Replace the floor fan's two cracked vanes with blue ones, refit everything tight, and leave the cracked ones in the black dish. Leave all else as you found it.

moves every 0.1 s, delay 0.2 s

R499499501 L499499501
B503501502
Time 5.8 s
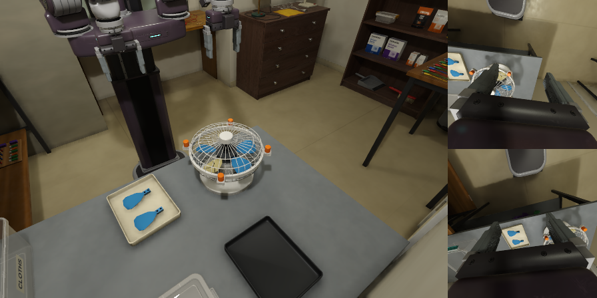C543 R423584424501600500587500550094e395467449 L499578450500600499587500550094e471469489

B512502508
B524504516
B536506523
B545508529
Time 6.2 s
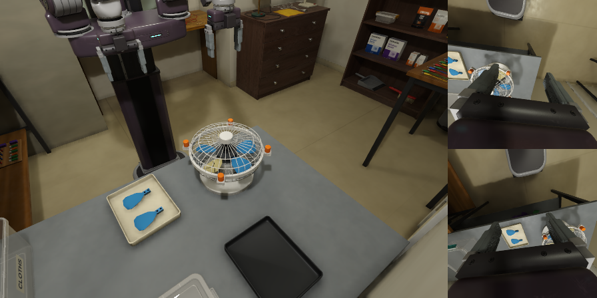C543 R427584422501600499586500552094e400467445 L503577450501600499585500552094e475469486

B551510534
B555511537
B558511538
B556511537
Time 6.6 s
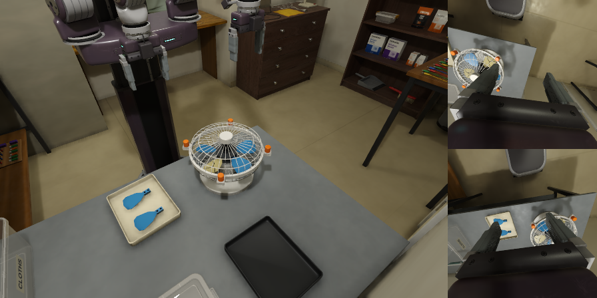C543 R452584407501600500580500560094e421467428 L525578442500600499580500560094e492469477

B553510535
B547509531
B538507525
R497499502 B528505519
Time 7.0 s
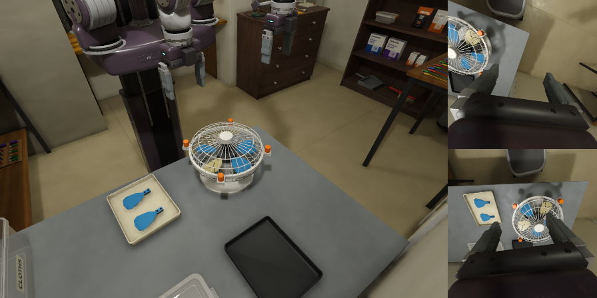C543 R479584395500600500573500568094e446467413 L548578438500600499573500569094e511469470

B517503511
hold
hold
hold
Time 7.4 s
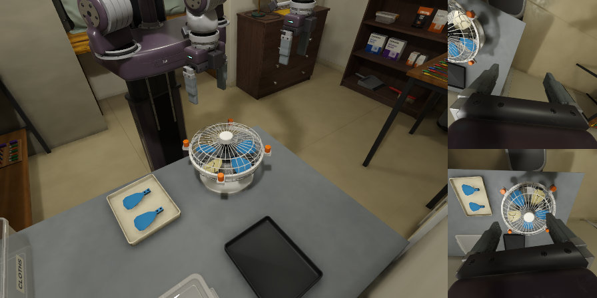C543 R489584392500600500570500571094e454467409 L556578438500600499570500571094e518469468

hold
hold
hold
hold
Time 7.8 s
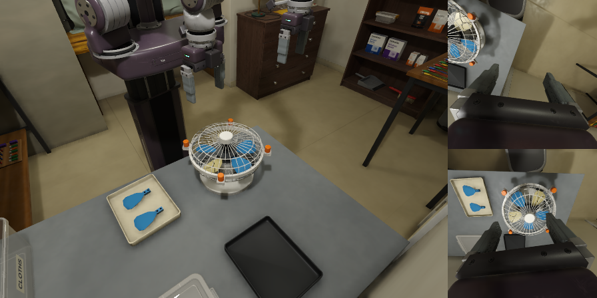C543 R488584392501600500570500571094e455467409 L555577438501600499570500571094e518469468

hold
hold
hold
R499501500 L499501500
